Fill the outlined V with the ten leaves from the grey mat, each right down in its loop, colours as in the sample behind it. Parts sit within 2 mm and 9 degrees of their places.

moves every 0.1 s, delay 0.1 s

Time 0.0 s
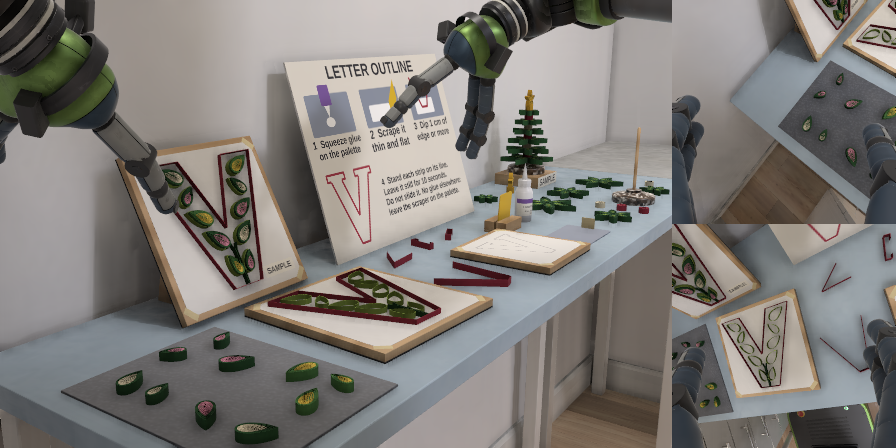C514 R531530496454588508574533559126t500425646i512574647m488574647e624488434 L447528407486574566598522496126t500575645i512426647m488426647e520474345

R501499500 L501499500
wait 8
R501500499 L502499499499500501500t500499500i500501500m500501500
R504500497502500501500 L503500497496503506500t500491500i500509500m500509500
R507499493504501502500 L505501495492506512500t500488500i500512500m500512500
R512499488506501502500 L507502492489508516500t500489500i500511500m500511500
R517499483506502502500 L510504488488510517500t500489500i500511500m500511500
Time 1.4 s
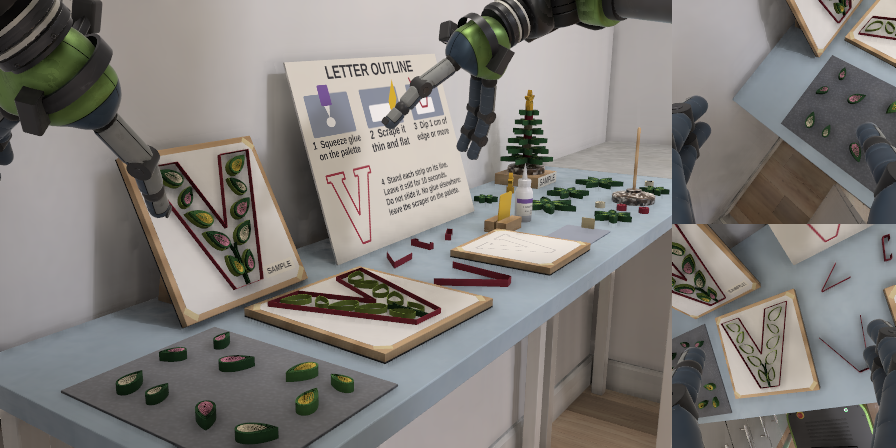C514 R532530495453588511574532560126t500425646i512574647m488574647e627489431 L447528406483577562595529490112t500565646i512436647m488436647e524477346

R522500478506501502500 L513506482488511517500t500489500i500511500m500511500
R526500474506501503500 L515508478488512517500t500489500i500511500m500511500
R529500470506501503500 L518510474487512516500t500489500i500511500m500511500
R532499468506502503500 L519511471487512516500t500489498i500511497m500511497
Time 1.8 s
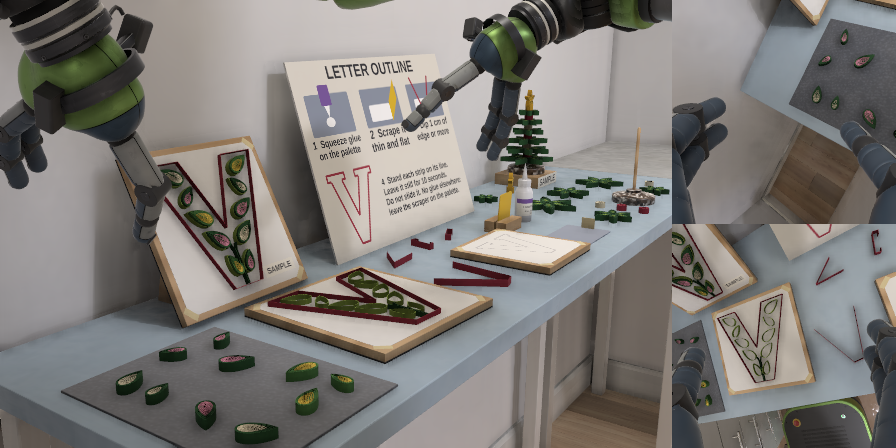C514 R539530487451585518574530561126t500425646i512574647m488574647e636490419 L451531399474580554585545473087t500553646i512449647m488449647e533482344

R534500466506502502500 L521513467487513515500t500489493i500511492m500511492
R534500466506501502500 L523514464487513515500t500488488i500512487m500512487
R532500468506501502500 L524515462487513514500t500488486i500512487m500512487
R529500471506501502500 L525516461486513514500t500489490i500511491m500511491
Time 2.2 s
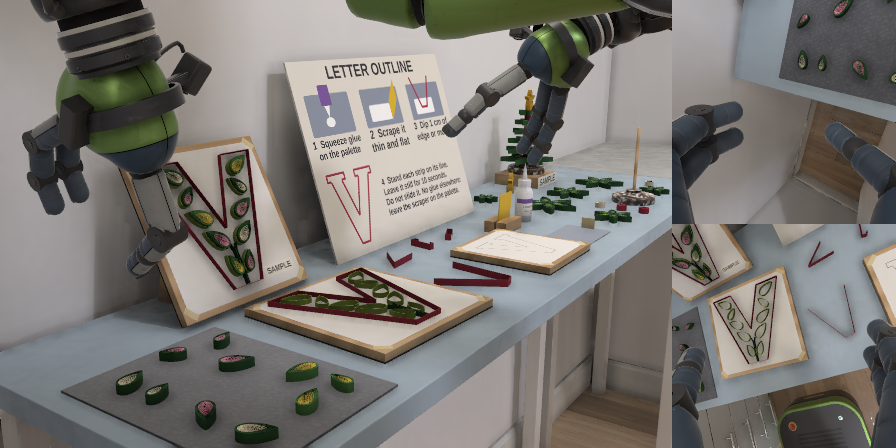C514 R550530476449582525574527561126t500425646i512574647m488574647e648488404 L458536388467583546570554453056t500538637i512464637m488464637e546487339

R524500476506501502500 L525517461486514514500t500489495i500511496m500511496
R519500481506501503500 L526517461485514513500t500490498i500509499m500509499
R512500488505501502500 L525516461485514513500t500494499
R508500493503501502500 L524515462485513513500t500494500i500505500m500505500
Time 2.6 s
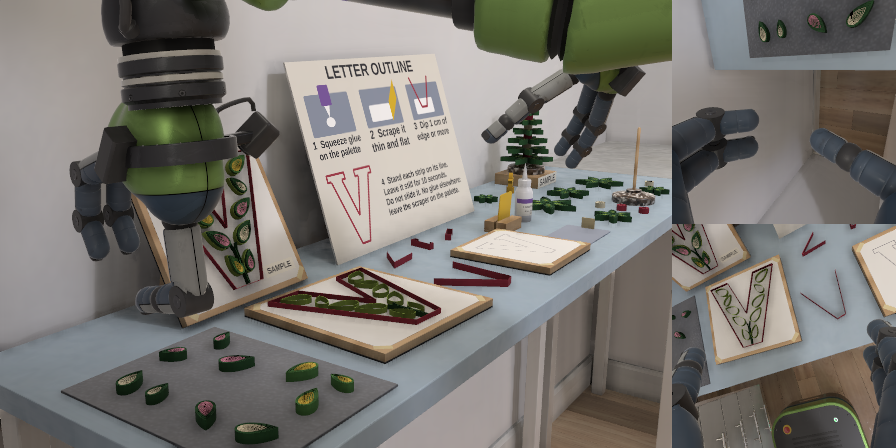C514 R558530468447579531574525562126t500425646i512574647m488574647e656485395 L466542374461584538552554434031t500525630i512476631m488476631e561490333

R503499497502501501500 L523514465485513513500t500498499i500502499m500502499
L521513469484513512500t500493497i500505498m500505498
R501500499 L518511474484512512500t500498499i500502499m500502499
L515509478483512512500t500495498i500504499m500504499
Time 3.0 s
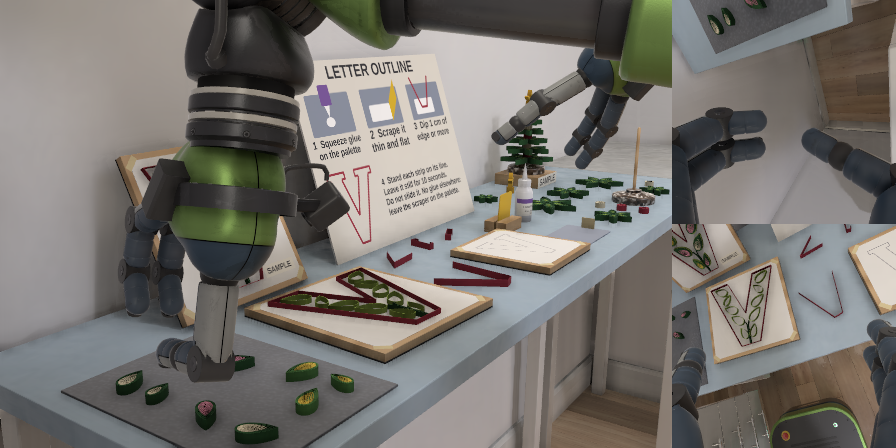C514 R559530467447578534575524562126t500425646i512574647m488574647e658485394 L473546362454584530532547418021t500519628i512481630m488481630e575490328

L512508483483511512500t500500501i500500501m500500501
L509505488483510511500t500497499i500502499m500502499
L506503492486508509500t500502502i500499501m500499501
L504501496489506507500
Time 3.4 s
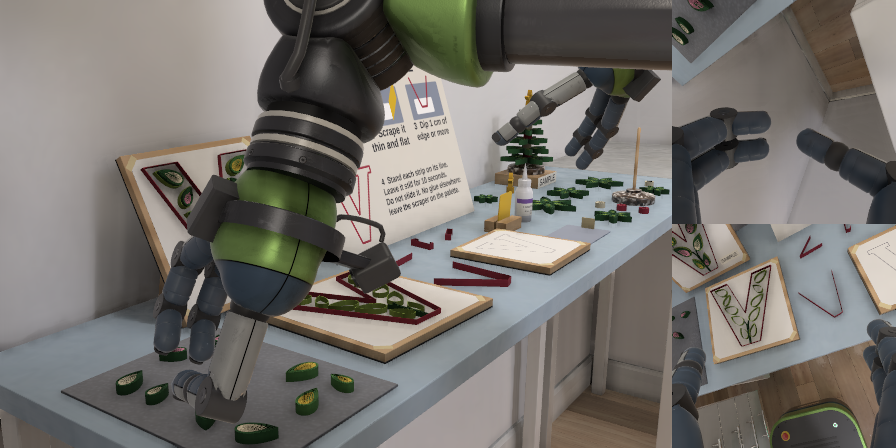C514 R559530467447578534575524562126t500425646i512574647m488574647e658485393 L477549356446582520515533407017t500517628i512483630m488483630e582489324

hold
hold
hold
hold
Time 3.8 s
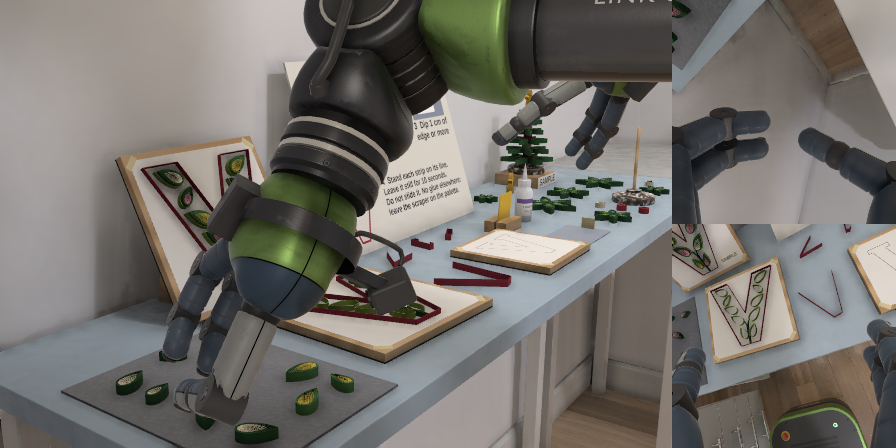C514 R559530467447578534575524562126t500425646i512574647m488574647e658485393 L477549356443581516510526404020t500519630i512482631m488482631e583489323

hold
hold
R501499499 L501500499
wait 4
B503495498
B507485495
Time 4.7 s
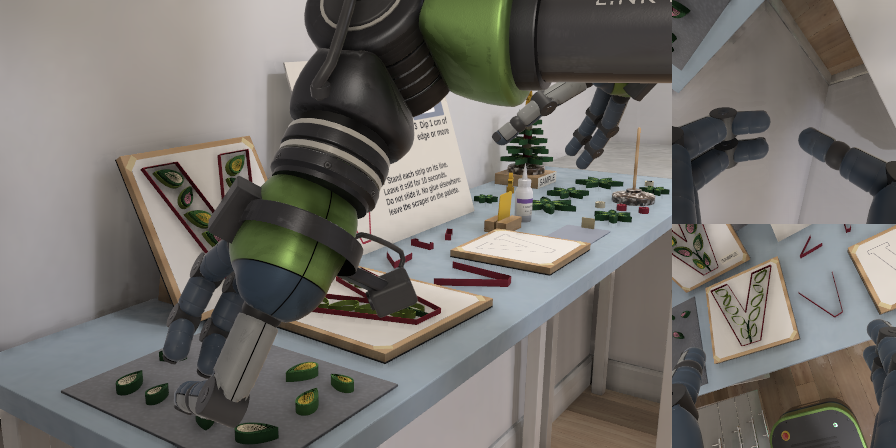C514 R559530467447578534575524562126t500425646i512574647m488574647e658484394 L478549356443581516510527404020t500519630i512482631m488482631e583489324

B513474492
B517465490
B522456487
R501501504 B525448484
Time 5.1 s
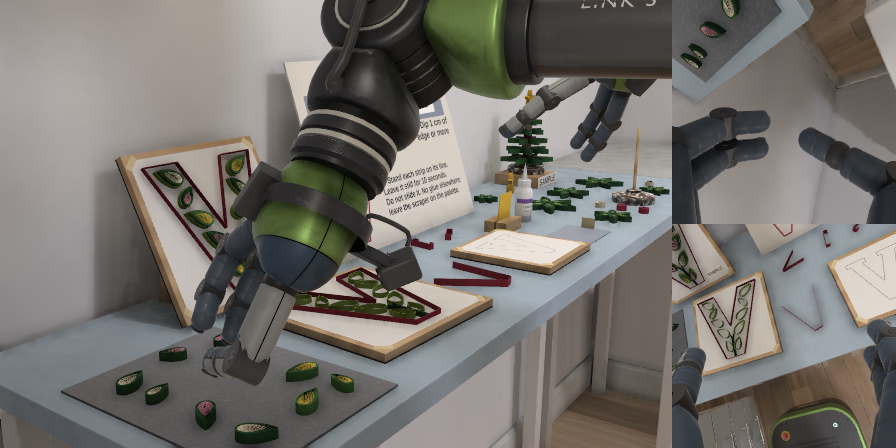C514 R566530484448577536576524560126t500425646i512574647m488574647e662485408 L481549375444581518507527404020t500519630i512482631m488482631e585489340

B527443482
B528440481
B529439481
L502499499 B529440482
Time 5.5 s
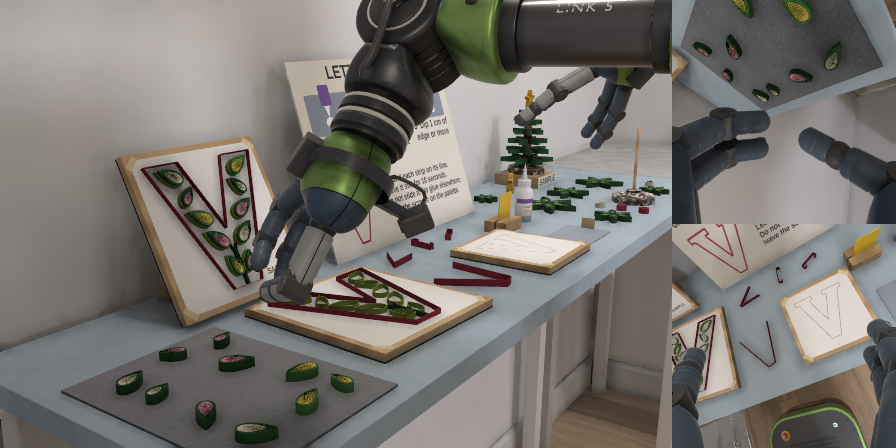C514 R578530514450578538580524556126t500425646i512574647m488574647e670484432 L487549410445581521502526404020t500519630i512482631m488482631e590489369

B528442482
B526446483
B523453485
B519462488
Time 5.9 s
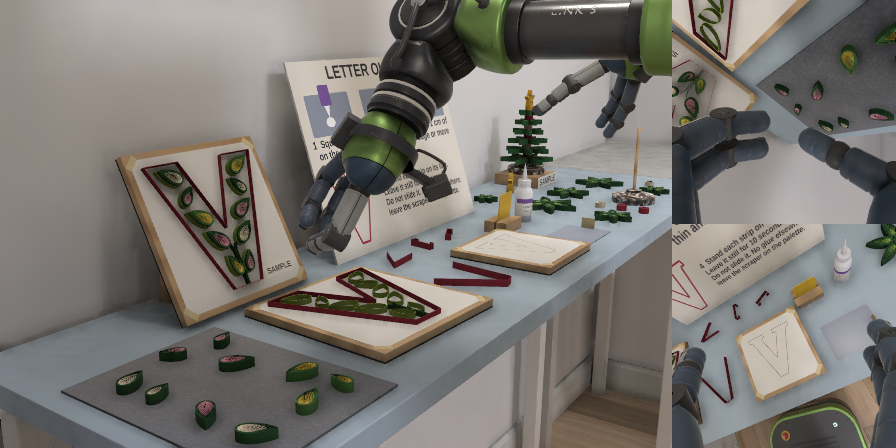C514 R591530541452578540582525552126t500425646i512574647m488574647e679484454 L496549441446581523498526403020t500519630i512482631m488482631e596489395

B514471491
B509481494
B504491497
hold
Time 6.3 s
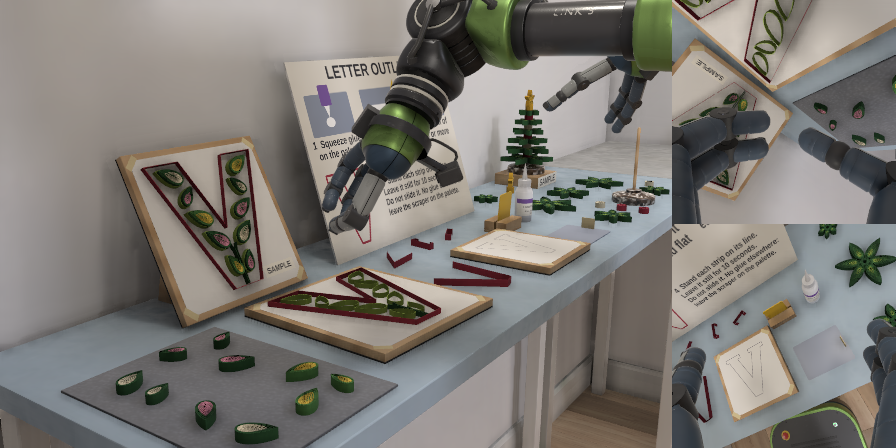C514 R597530551452578541583525550126t500425646i512574647m488574647e683484463 L499549453446581524496526404020t500519630i512482631m488482631e599489405

hold
hold
hold
hold
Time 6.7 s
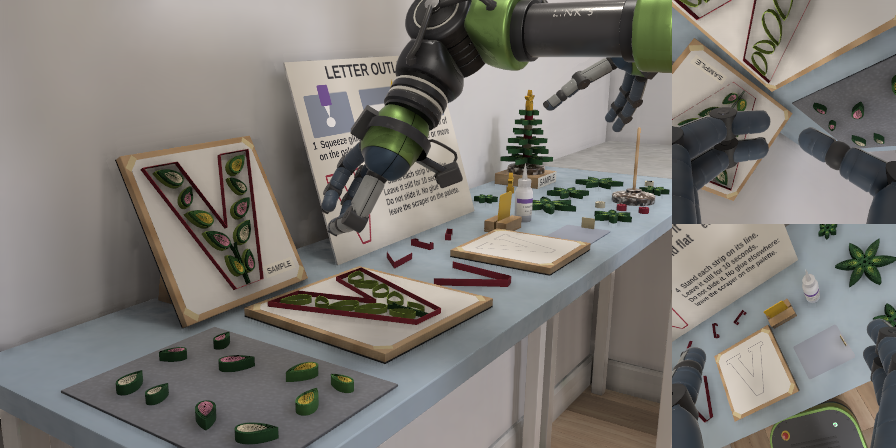C514 R596530550453578542583524550126t500425646i512574647m488574647e683484463 L499549452446581525496527404020t500519630i512482631m488482631e598489405

hold
hold
hold
hold
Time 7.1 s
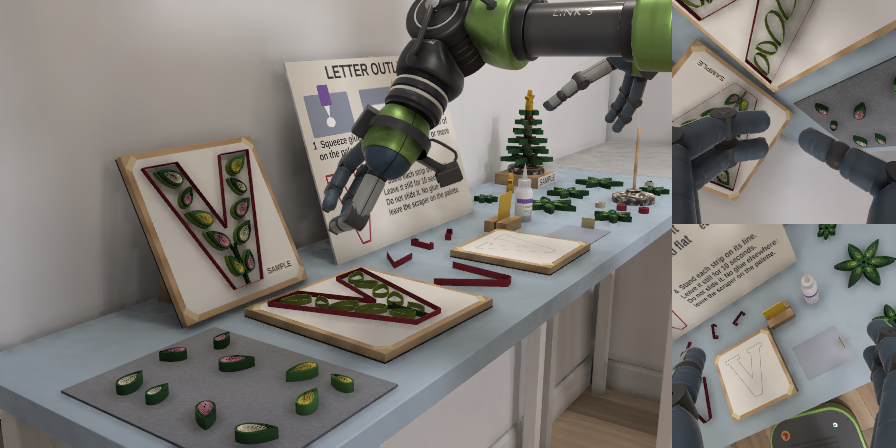C514 R597530551452578541583524550126t500425646i512574647m488574647e683484463 L499549453446581525496526404020t500519630i512482631m488482631e598489405

L500500496496498504500
L499501492491496507500
L496502484487495509500
L493503476484494508500
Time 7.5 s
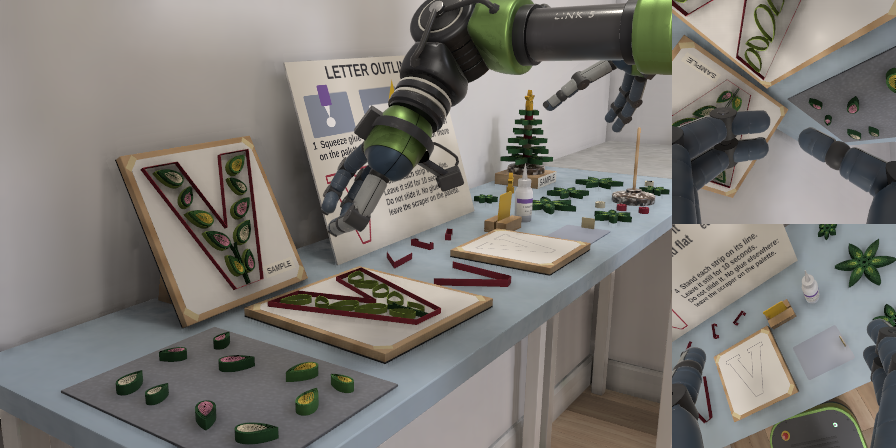C514 R597530551452578542583524550126t500425646i512574647m488574647e683484463 L498550450441579516497518402020t500519630i512482631m488482631e598489404

L490504467484494503500
L488506460484495497500
L485507452487496490500
L483509447491497485500
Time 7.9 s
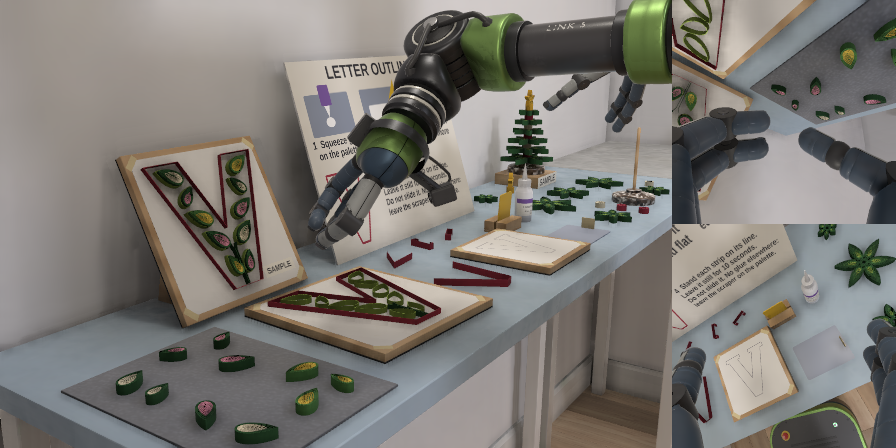C514 R597530551452578541583524550126t500425646i512574647m488574647e683484463 L494552437441581498503500400020t500519630i512482631m488482631e596489407

L482510442495498482500
L482513440497498481500
L481515440499499480500
L481518441499499480500
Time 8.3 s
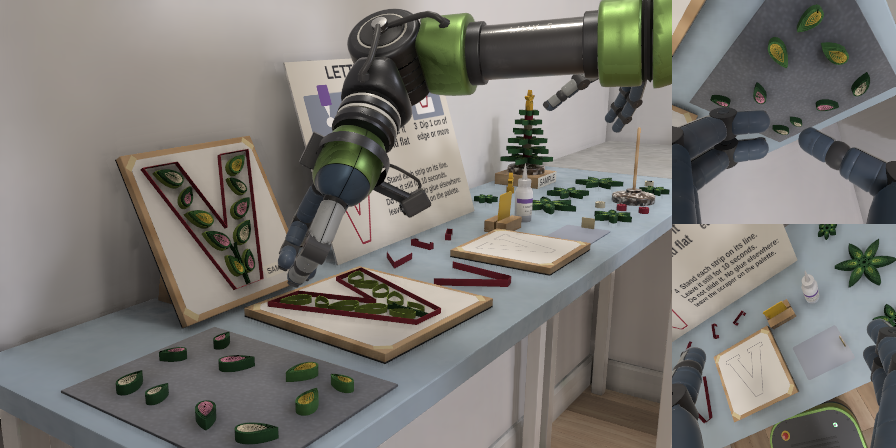C514 R597530551452578541583524550126t500425646i512574647m488574647e683484463 L488556417461592493504495400020t500519630i512482631m488482631e590490413

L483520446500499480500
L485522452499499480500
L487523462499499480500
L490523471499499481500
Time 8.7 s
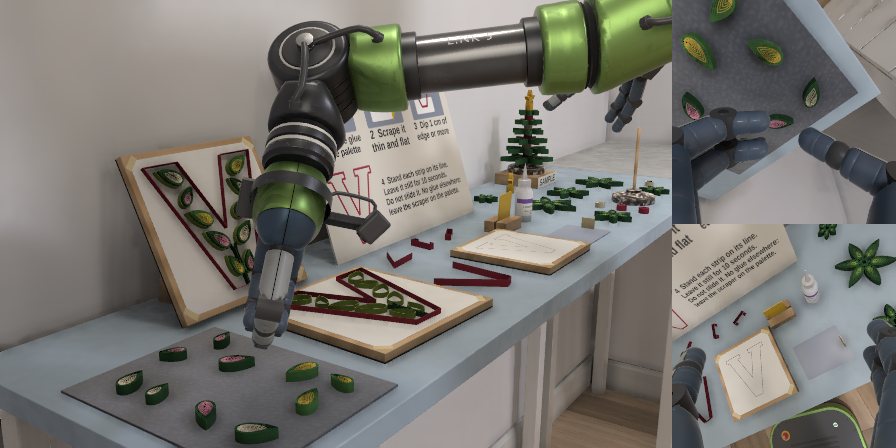C514 R597530551452578541583524550126t500425646i512574647m488574647e683484463 L483564400484598493504493400020t500519630i512482631m488482631e575489415

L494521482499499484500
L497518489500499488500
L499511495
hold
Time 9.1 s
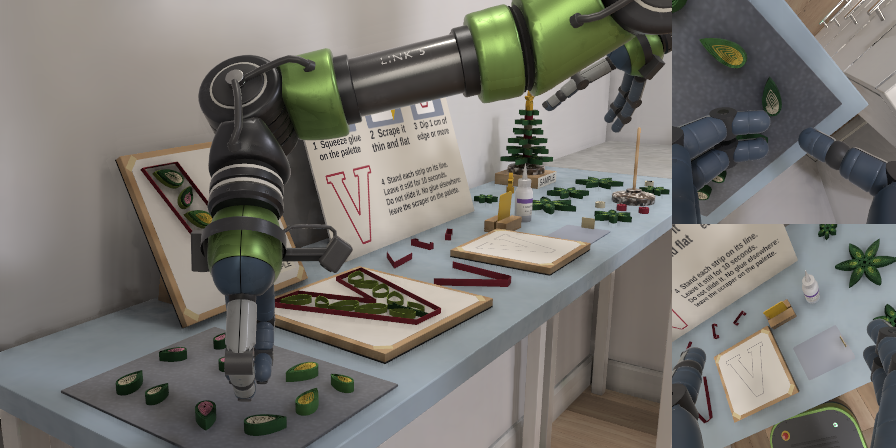C514 R596530551453578542583524550126t500425646i512574647m488574647e683484463 L481571395500600493504493400020t500519630i512482631m488482631e562487414

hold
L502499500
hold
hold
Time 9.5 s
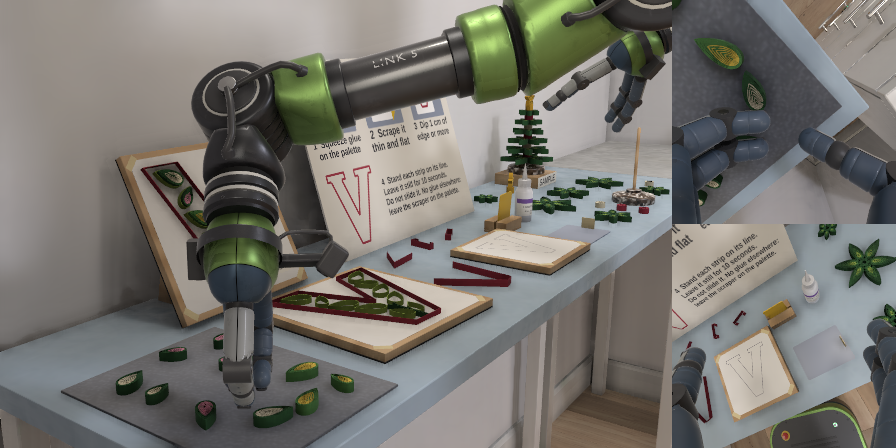C514 R597530551452578542583524550126t500425646i512574647m488574647e683484463 L481571395500600493504493400020t500519630i512482631m488482631e561487414

hold
L503497504500492501500
L506494508500484501500
L508494513500478501500
L510497515500477500500
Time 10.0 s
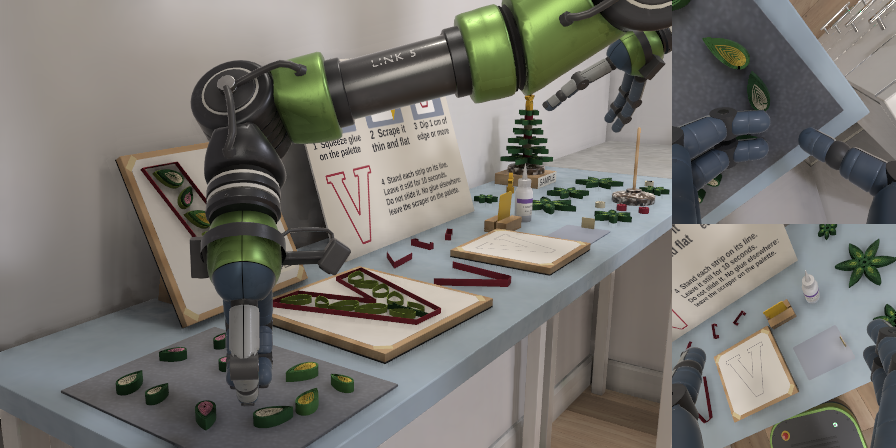C514 R596530551453578542583524550126t500425646i512574647m488574647e683484463 L482571397500600493515493401020t500519630i512482631m488482631e561487415

L509502515500480499500
L507505511500484499500
L504505506500490499500
hold
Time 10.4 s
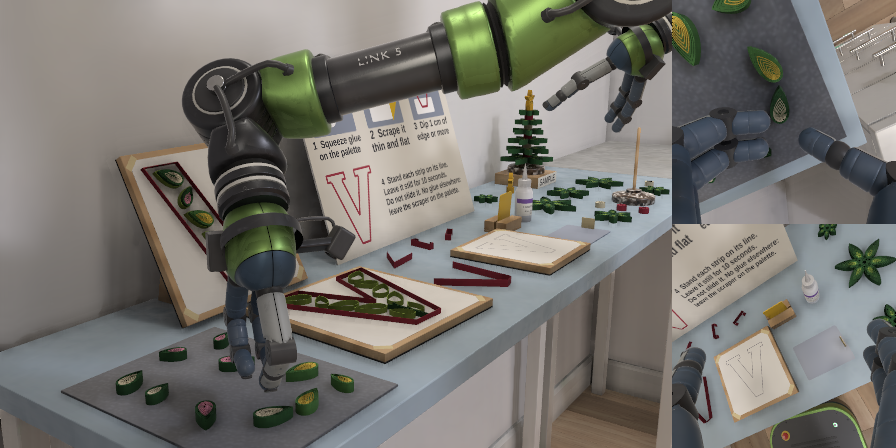C514 R596530551453578542583524550126t500425646i512574647m488574647e683484463 L485571401502600492537492407020t500519630i512482631m488482631e557486416

hold
L502499500
hold
L502500500
L501507499500498500500
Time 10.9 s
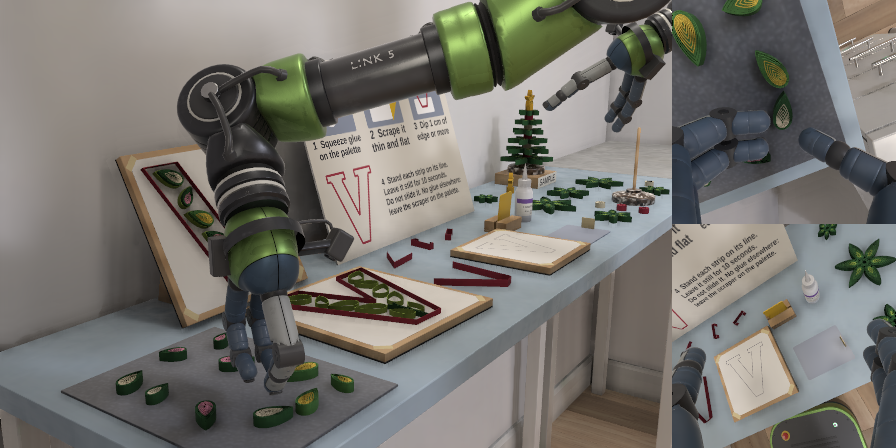C514 R596530550453578542583524550126t500425646i512574647m488574647e683484463 L485572402503600493539492408020t500519630i512482631m488482631e557485416

L501514499500496500500
L501516499
L501514499
L501509500
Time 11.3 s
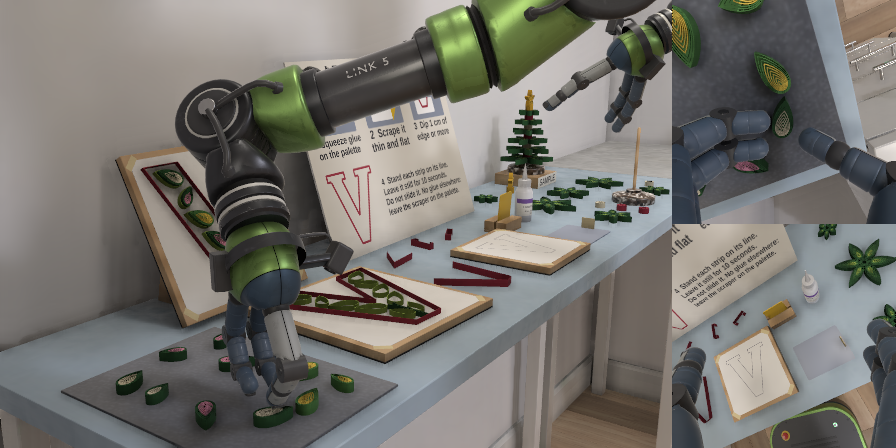C514 R596530551453578542583524550126t500425646i512574647m488574647e683484463 L485576402503600493542492410020t500519630i512482631m488482631e553484416

L501506500
hold
hold
hold
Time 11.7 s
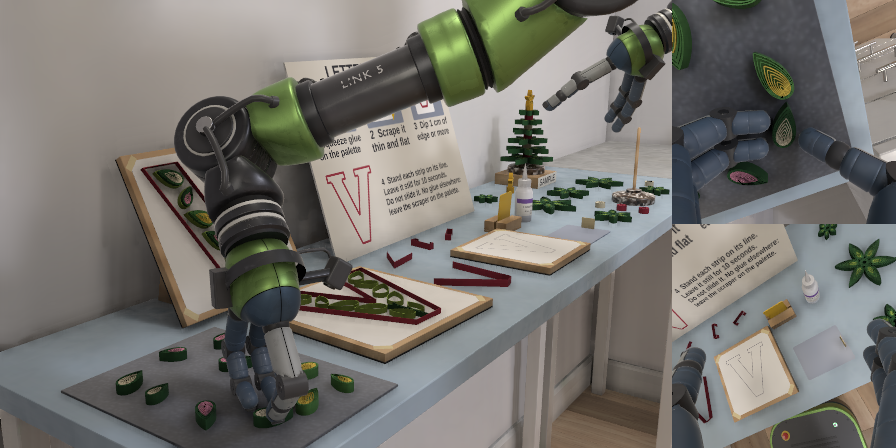C514 R596530550452578542583524550126t500425646i512574647m488574647e683484463 L485579402503600493542492410020t500519630i512482631m488482631e552484416

Lt500496500i500504500m500504500
Lt500495500i500505500m500505500
Lt500495500i500505500m500505500
Lt500495500i500505500m500505500
Lt500495500i500505500m500505500
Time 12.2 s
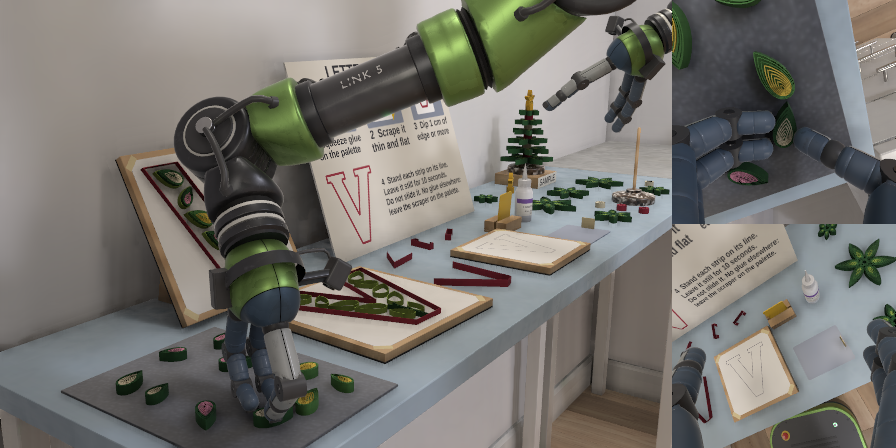C514 R596530550453578542583524550126t500425646i512574647m488574647e683484463 L485579402503600493542492410011t500515630i512486631m488486631e552484416

Lt500495500i500505500m500505500
Lt500499499i500501499m500501499
Lt500498498i500502498m500502498
hold
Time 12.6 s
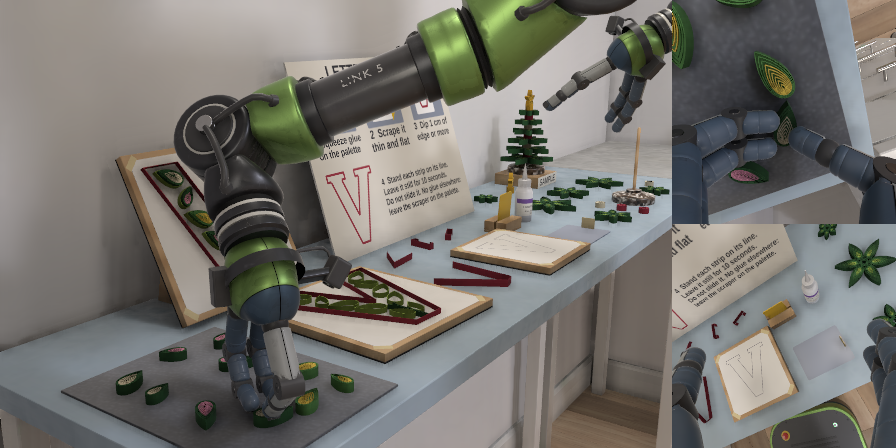C514 R597530551452578542583524550126t500425646i512574647m488574647e683484463 L485578402503600493542492410007t500512630i512488631m488488631e552484416

Lt500497499i500503499m500503499
Lt500497499
hold
hold
L501498499
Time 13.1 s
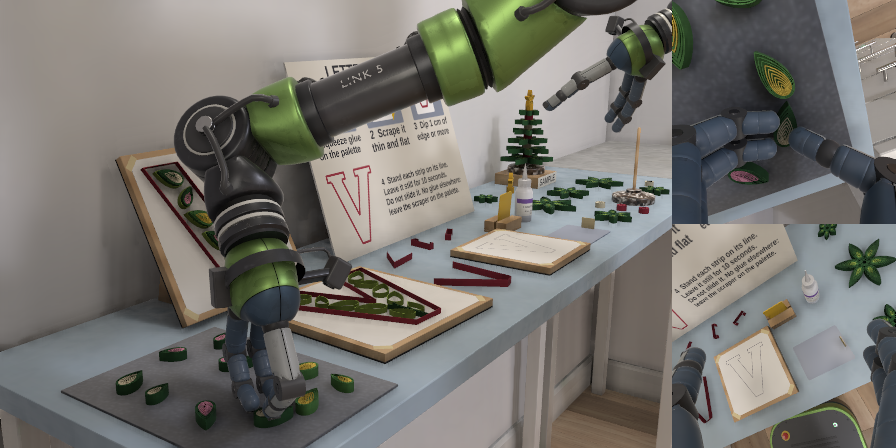C514 R596530551452578542583524550126t500425646i512574647m488574647e683484463 L485578402503600493542492410007t500512630i512488631m488488631e552484416

L502495500500501501500
L502492500498505505500
L503488502496511510500
L504487503495515513500
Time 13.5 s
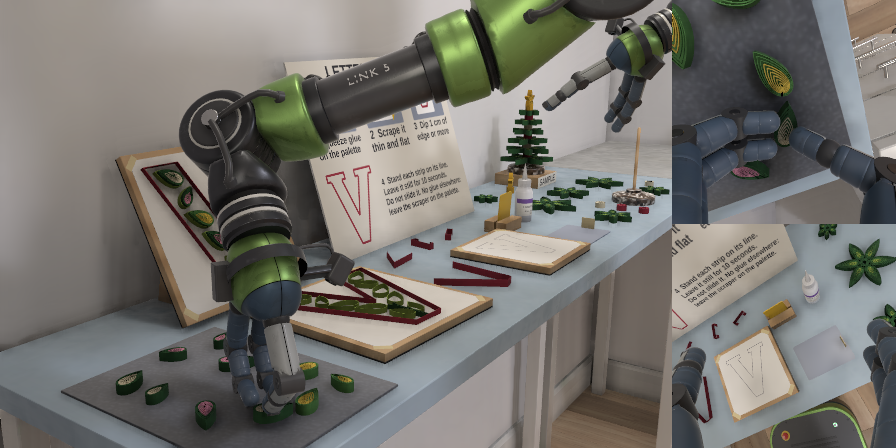C514 R596530550453578542583524550126t500425646i512574647m488574647e683484463 L485576402498600491538492408007t500512630i512488631m488488631e558486416

L504486505494517514500
L503487506494518514500
L503488508494519514500
L503489509495519513500
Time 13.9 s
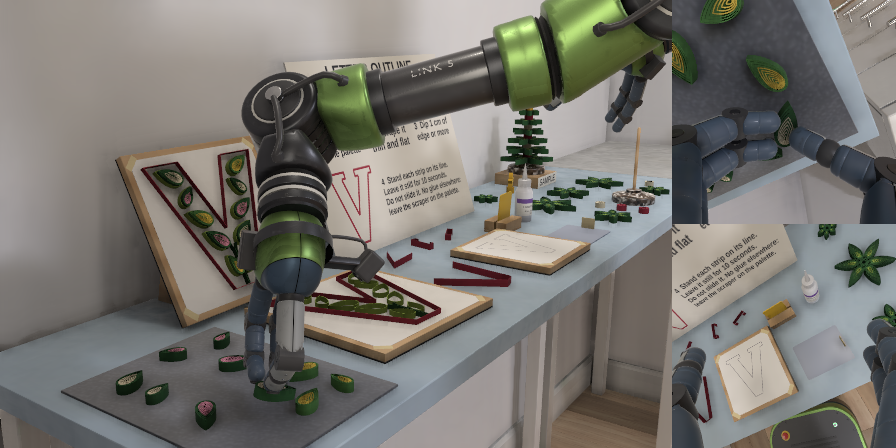C514 R597530551453578542583524550126t500425646i512574647m488574647e683484463 L486572404480597486519490402007t500513630i512489631m488488631e573489416

L503489511495520512500
L503489512495520511500
L503490513495520511500
L503491514496521510500
